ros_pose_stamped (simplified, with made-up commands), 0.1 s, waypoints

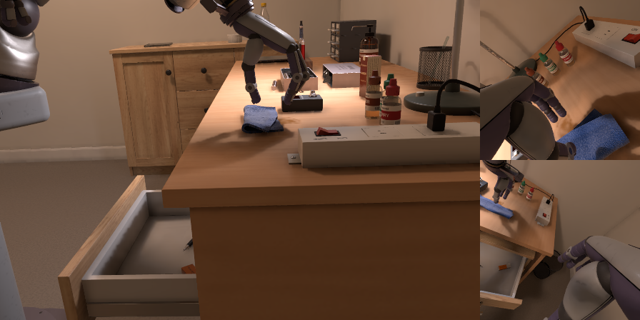R 477 137 960, 0 0 -100, 80 60 0, 106, tips 16 -12 136, 28 115 137, 6 116 138, -18 116 134. L 516 571 803, -3 -3 -100, -62 -78 4, 42, tips 16 -22 137, 25 -80 138, 5 -81 138, -15 -82 134. Camera 1140 126 942, -81 48 -32, 52 85 -5
right_pose: {position: {x: 0.4771, y: 0.1373, z: 0.9598}, orientation: {x: -0.445, y: -0.896, z: 0.000, w: 0.000}}
right_gripper: {position: 0.1056}
right_thumb: {thumb_x: 0.0164, thumb_y: -0.0121, thumb_z: 0.1357}
right_index: {index_x: 0.0284, index_y: 0.1147, index_z: 0.1373}
right_middle: {middle_x: 0.0055, middle_y: 0.1158, middle_z: 0.1379}
right_ring: {ring_x: -0.0176, ring_y: 0.1158, ring_z: 0.1339}
left_pose: {position: {x: 0.5161, y: 0.5713, z: 0.8028}, orientation: {x: 0.943, y: -0.331, z: -0.008, w: 0.017}}
left_gripper: {position: 0.0424}
left_thumb: {thumb_x: 0.0165, thumb_y: -0.0218, thumb_z: 0.1367}
left_index: {index_x: 0.0251, index_y: -0.0805, index_z: 0.1378}
left_middle: {middle_x: 0.0055, middle_y: -0.0809, middle_z: 0.1378}
left_ring: {ring_x: -0.0145, ring_y: -0.0818, ring_z: 0.1340}

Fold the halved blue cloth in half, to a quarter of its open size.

left_pose: {position: {x: 0.5158, y: 0.5722, z: 0.8018}, orientation: {x: 0.943, y: -0.332, z: -0.007, w: 0.017}}
left_gripper: {position: 0.0436}
left_thumb: {thumb_x: 0.0165, thumb_y: -0.0221, thumb_z: 0.1368}
left_index: {index_x: 0.0252, index_y: -0.0810, index_z: 0.1385}
left_middle: {middle_x: 0.0055, middle_y: -0.0808, middle_z: 0.1377}
left_ring: {ring_x: -0.0146, ring_y: -0.0819, ring_z: 0.1340}
